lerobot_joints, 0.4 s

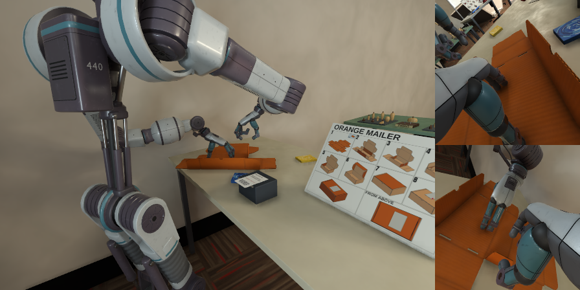R joints 68 24 -68 59 100 -78 -82, 736 -75 117, -1 0 -100, -30 95 0, 34, tips 23 20 139, 23 96 141, 8 54 93. L joints 33 29 -42 94 55 -60 -28, 615 50 19, 2 -2 -100, -47 88 -2, 115, tips 22 14 152, 30 -123 155, 6 -120 152. Torso joints 568. Base. Camera -433 -581 481, 82 50 -29, 50 -86 -9
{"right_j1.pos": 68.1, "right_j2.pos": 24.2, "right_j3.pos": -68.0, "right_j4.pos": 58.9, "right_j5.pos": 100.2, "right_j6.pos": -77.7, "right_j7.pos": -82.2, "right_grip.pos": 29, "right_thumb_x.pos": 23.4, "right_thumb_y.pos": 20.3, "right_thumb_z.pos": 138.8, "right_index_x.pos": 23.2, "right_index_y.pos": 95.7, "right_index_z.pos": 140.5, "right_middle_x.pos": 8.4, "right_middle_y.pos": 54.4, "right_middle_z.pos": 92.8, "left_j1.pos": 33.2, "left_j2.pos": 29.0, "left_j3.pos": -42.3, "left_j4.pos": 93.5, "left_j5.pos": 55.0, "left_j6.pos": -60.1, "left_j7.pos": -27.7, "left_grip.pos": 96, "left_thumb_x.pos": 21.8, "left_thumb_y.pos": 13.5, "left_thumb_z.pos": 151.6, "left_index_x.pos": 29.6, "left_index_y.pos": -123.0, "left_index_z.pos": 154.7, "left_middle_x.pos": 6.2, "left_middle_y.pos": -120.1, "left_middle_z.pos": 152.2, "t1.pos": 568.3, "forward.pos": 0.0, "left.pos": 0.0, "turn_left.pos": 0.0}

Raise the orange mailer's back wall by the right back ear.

{"right_j1.pos": 69.0, "right_j2.pos": 24.1, "right_j3.pos": -67.8, "right_j4.pos": 58.7, "right_j5.pos": 100.2, "right_j6.pos": -77.9, "right_j7.pos": -82.2, "right_grip.pos": 32, "right_thumb_x.pos": 23.4, "right_thumb_y.pos": 17.3, "right_thumb_z.pos": 142.8, "right_index_x.pos": 23.2, "right_index_y.pos": 100.6, "right_index_z.pos": 145.5, "right_middle_x.pos": 8.4, "right_middle_y.pos": 54.4, "right_middle_z.pos": 98.8, "left_j1.pos": 33.6, "left_j2.pos": 28.3, "left_j3.pos": -43.0, "left_j4.pos": 91.2, "left_j5.pos": 54.8, "left_j6.pos": -60.2, "left_j7.pos": -28.7, "left_grip.pos": 84, "left_thumb_x.pos": 21.8, "left_thumb_y.pos": 7.2, "left_thumb_z.pos": 153.3, "left_index_x.pos": 29.5, "left_index_y.pos": -122.5, "left_index_z.pos": 155.3, "left_middle_x.pos": 5.9, "left_middle_y.pos": -123.9, "left_middle_z.pos": 154.7, "t1.pos": 565.8, "forward.pos": 0.0, "left.pos": 0.0, "turn_left.pos": 0.0}
